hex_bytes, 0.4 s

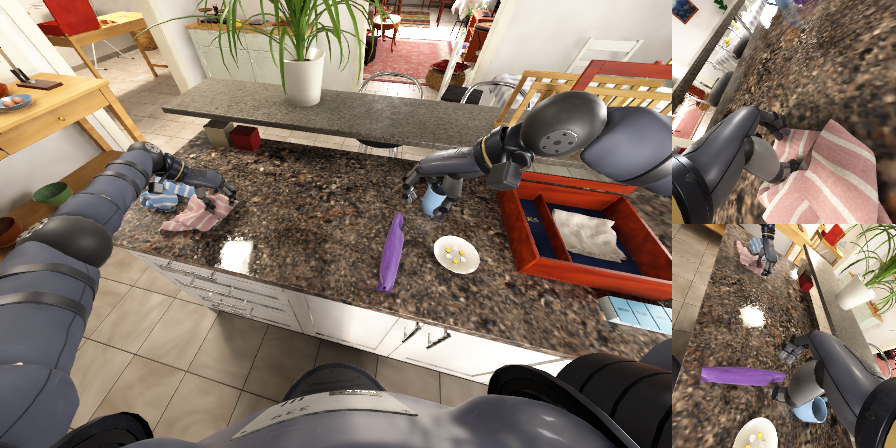R 180 333 317, 0 100 -1, -75 0 66, 43, tips 15 18 124, 24 77 125, 6 76 125, -10 41 66, -21 39 60. L -374 531 506, 1 100 1, -94 1 -34, 40, tips 15 -19 124, 24 -74 125, 6 -74 126, -10 -40 66, -22 -39 59. Base. Head -6 52. Camera 546, 0 78 62, 100 0 0

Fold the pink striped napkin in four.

7FF7FB8018008008008BD8008008008008008008008008008008008008008008008007F88348008008009597FD7FE80C800800800800800800800800800800800800800800800800800
